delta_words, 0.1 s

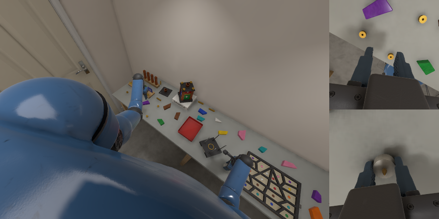R 471 924 108, 0 100 0, -69 0 -72, 36. L -189 760 645, 2 100 5, 96 0 -28, 38. Base. Camera 945, 0 83 56, 100 0 0

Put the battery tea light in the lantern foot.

R up 5 tipaway 0 close 2 L right 0 B500500500
